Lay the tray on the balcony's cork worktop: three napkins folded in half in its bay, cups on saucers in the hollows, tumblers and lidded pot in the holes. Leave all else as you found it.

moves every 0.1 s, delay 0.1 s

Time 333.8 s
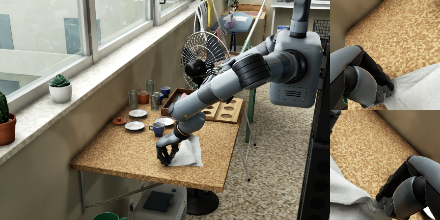C522 R523679633499600497400499510000t515541621i523547624m506550625r487548621e581638717 L505692590504600502596497473000t515456622i524451624m506451624r487453621e564584529

L487502504
L487502504
L488502505
L488502505
L488502504
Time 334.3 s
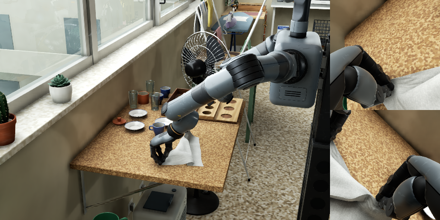C522 R523679633499600497400499510000t515541621i523547624m506550625r487548621e581638717 L499692592504600502596497473000t515456622i524451624m506451624r487453621e560585531

L488502504
L488502504
L487502504
L488502504
L491502503
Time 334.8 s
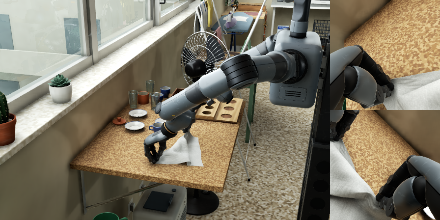C522 R523679633499600497400499510000t515541621i523547624m506550625r487548621e581638717 L493692594504600502596497473000t515456622i524451624m506451624r487453621e556586534

hold
hold
hold
hold
hold
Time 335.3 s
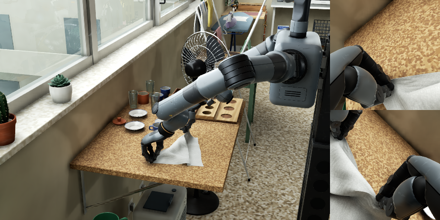C522 R523679633499600497400499510000t515541621i523547624m506550625r487548621e581638717 L492692595504600502596497473000t515456622i524451624m506451624r487453621e556586535

hold
L499503500
L498502501
L496502503
L494502505t506473486
L494502505
L493502506
L493502506
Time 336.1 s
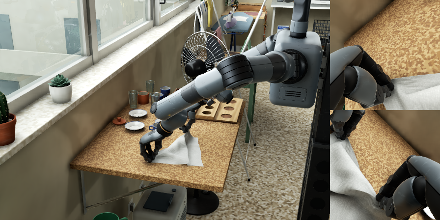C522 R523679633499600497400499510000t515541621i523547624m506550625r487548621e581638717 L490692596504600502596497473000t515456622i524451624m506451624r487453621e554587537

L493502506
L493502506
L493502506
L494502506
L495502505
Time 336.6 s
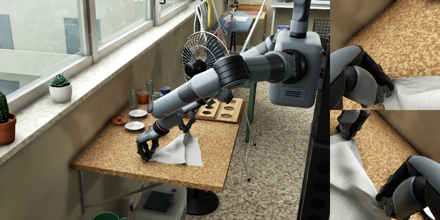C522 R523679633499600497400499510000t515541621i523547624m506550625r487548621e581638717 L487692599504600502596497473000t515456622i524451624m506451624r487453621e551587539

hold
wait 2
L499502501
L499501501
L499497501
L499491501
